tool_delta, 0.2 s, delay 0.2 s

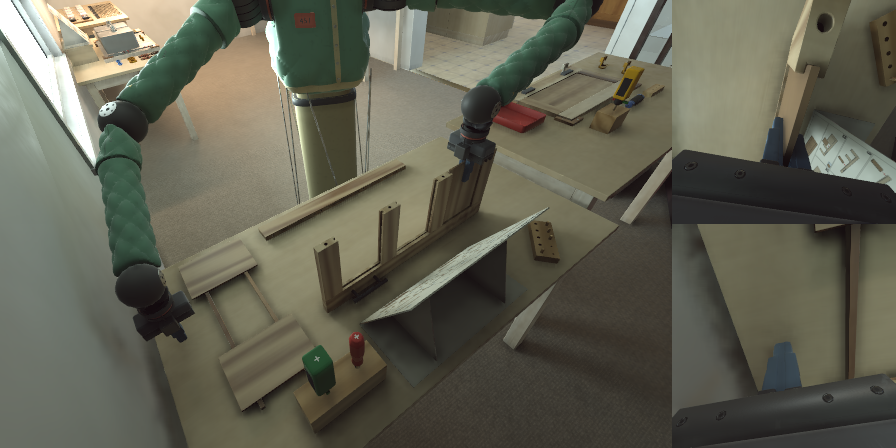R -431 738 401, 0 100 0, 80 0 60, 0. L 321 581 775, 0 100 0, 59 0 -81, 5. Base. Camera 782, -5 69 72, 100 7 0

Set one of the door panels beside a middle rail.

R500500500500500500501 L500500505501500500495 B500500500
